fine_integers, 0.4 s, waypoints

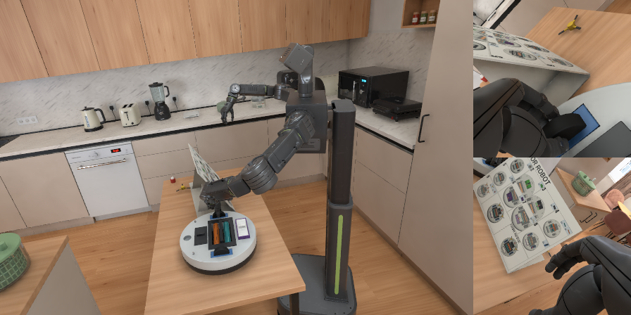R 530 -352 1168, 0 0 -100, 50 86 0, 45, tips 13 10 104, 20 68 105, 6 68 105, -8 34 56, -18 33 50. L 434 281 924, -1 -1 -100, -34 94 0, 12, tips 12 -26 104, 19 -51 105, 3 -50 103, -8 -36 47, -18 -35 43. Base. Camera 23 1245 1661, 26 -87 -41, -96 -24 -11
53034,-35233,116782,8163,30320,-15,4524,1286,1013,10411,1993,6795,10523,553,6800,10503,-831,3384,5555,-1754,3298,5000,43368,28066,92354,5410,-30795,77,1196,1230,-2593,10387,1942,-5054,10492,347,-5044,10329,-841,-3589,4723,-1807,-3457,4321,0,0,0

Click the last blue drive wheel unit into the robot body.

53070,-35168,116852,8164,30312,-9,4548,1296,958,10425,1990,6804,10522,548,6774,10499,-833,3384,5568,-1794,3308,4929,43399,28136,92555,5427,-30791,86,0,1639,-5719,8993,1724,-3562,9910,401,-3827,9770,-849,-3572,4679,-1774,-3461,4330,-3,-2,0
